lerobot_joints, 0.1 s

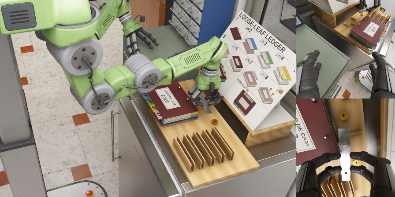R joints -13 14 64 16 38 -116 63, 591 -84 87, 0 0 -100, 98 -20 0, 18, tips 18 -18 130, 18 17 129, -18 17 129, -18 -17 129. L joints 39 1 27 83 110 -147 79, 489 300 120, 35 -63 -69, -81 -58 12, 126, tips 18 74 147, 18 -74 147, -18 -74 147, -18 74 147. Torso joints 777. Base. Camera -52 -977 1015, 31 69 -65, 93 -37 5
{"right_j1.pos": -12.6, "right_j2.pos": 14.3, "right_j3.pos": 64.3, "right_j4.pos": 15.9, "right_j5.pos": 38.3, "right_j6.pos": -115.7, "right_j7.pos": 62.7, "right_grip.pos": 15, "right_thumb_x.pos": 17.9, "right_thumb_y.pos": -17.7, "right_thumb_z.pos": 129.5, "right_index_x.pos": 18.4, "right_index_y.pos": 16.8, "right_index_z.pos": 129.1, "right_middle_x.pos": -18.4, "right_middle_y.pos": 17.1, "right_middle_z.pos": 129.0, "right_ring_x.pos": -18.4, "right_ring_y.pos": -17.4, "right_ring_z.pos": 129.3, "left_j1.pos": 39.3, "left_j2.pos": 1.2, "left_j3.pos": 27.4, "left_j4.pos": 83.3, "left_j5.pos": 109.8, "left_j6.pos": -147.3, "left_j7.pos": 78.8, "left_grip.pos": 100, "left_thumb_x.pos": 18.4, "left_thumb_y.pos": 74.0, "left_thumb_z.pos": 146.6, "left_index_x.pos": 18.4, "left_index_y.pos": -74.1, "left_index_z.pos": 146.5, "left_middle_x.pos": -18.4, "left_middle_y.pos": -74.1, "left_middle_z.pos": 146.5, "left_ring_x.pos": -18.4, "left_ring_y.pos": 74.1, "left_ring_z.pos": 146.5, "t1.pos": 777.3, "forward.pos": 0.0, "left.pos": 0.0, "turn_left.pos": 0.0}

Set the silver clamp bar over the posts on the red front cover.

{"right_j1.pos": -16.7, "right_j2.pos": 15.7, "right_j3.pos": 63.2, "right_j4.pos": 15.3, "right_j5.pos": 38.1, "right_j6.pos": -115.0, "right_j7.pos": 62.2, "right_grip.pos": 3, "right_thumb_x.pos": 18.2, "right_thumb_y.pos": -5.8, "right_thumb_z.pos": 122.3, "right_index_x.pos": 18.4, "right_index_y.pos": -1.6, "right_index_z.pos": 117.9, "right_middle_x.pos": -18.4, "right_middle_y.pos": -1.4, "right_middle_z.pos": 117.9, "right_ring_x.pos": -18.4, "right_ring_y.pos": 1.4, "right_ring_z.pos": 117.9, "left_j1.pos": 39.3, "left_j2.pos": 1.2, "left_j3.pos": 27.4, "left_j4.pos": 83.3, "left_j5.pos": 109.8, "left_j6.pos": -147.3, "left_j7.pos": 78.8, "left_grip.pos": 100, "left_thumb_x.pos": 18.4, "left_thumb_y.pos": 74.0, "left_thumb_z.pos": 146.6, "left_index_x.pos": 18.4, "left_index_y.pos": -74.1, "left_index_z.pos": 146.5, "left_middle_x.pos": -18.4, "left_middle_y.pos": -74.1, "left_middle_z.pos": 146.5, "left_ring_x.pos": -18.4, "left_ring_y.pos": 74.1, "left_ring_z.pos": 146.5, "t1.pos": 777.4, "forward.pos": -0.1, "left.pos": 0.0, "turn_left.pos": 0.0}
